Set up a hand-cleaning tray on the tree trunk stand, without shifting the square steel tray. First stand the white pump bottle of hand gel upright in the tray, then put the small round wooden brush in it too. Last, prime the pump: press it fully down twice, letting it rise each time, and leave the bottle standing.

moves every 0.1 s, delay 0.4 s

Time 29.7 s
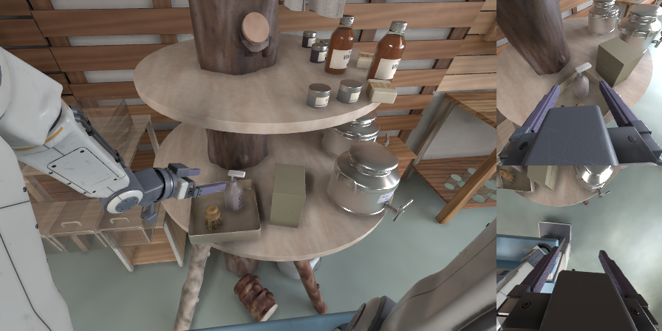C541 R590532315500600500599500510080e546505269 L474610363549556567581500441080e447510285

done
